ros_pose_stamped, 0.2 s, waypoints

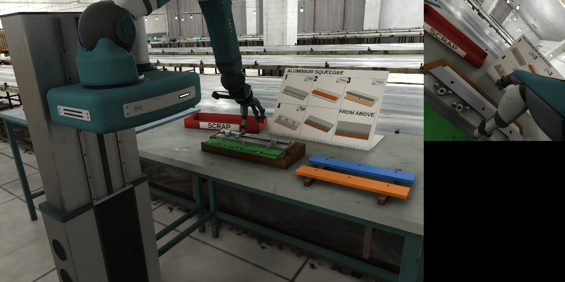R 43 577 103, 0 11 -99, 0 99 11, 96, tips 16 -11 123, 21 105 124, 4 106 126. Base. Camera 657 -434 460, -59 74 -33, 79 61 -6
pose: {position: {x: 0.0433, y: 0.5768, z: 0.1030}, orientation: {x: 0.000, y: -0.998, z: -0.056, w: 0.001}}
gripper: {position: 0.0960}
thumb: {thumb_x: 0.0157, thumb_y: -0.0113, thumb_z: 0.1229}
index: {index_x: 0.0213, index_y: 0.1055, index_z: 0.1241}
middle: {middle_x: 0.0041, middle_y: 0.1060, middle_z: 0.1256}
base: {forward: 0.0000, left: 0.0000, turn_left: 0.000}

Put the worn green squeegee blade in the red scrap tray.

pose: {position: {x: 0.0447, y: 0.5579, z: 0.1005}, orientation: {x: 0.000, y: -0.998, z: -0.061, w: 0.001}}
gripper: {position: 0.0724}
thumb: {thumb_x: 0.0152, thumb_y: 0.0058, thumb_z: 0.1245}
index: {index_x: 0.0212, index_y: 0.0894, index_z: 0.1257}
middle: {middle_x: 0.0041, middle_y: 0.0935, middle_z: 0.1256}
base: {forward: 0.0001, left: 0.0000, turn_left: 0.000}
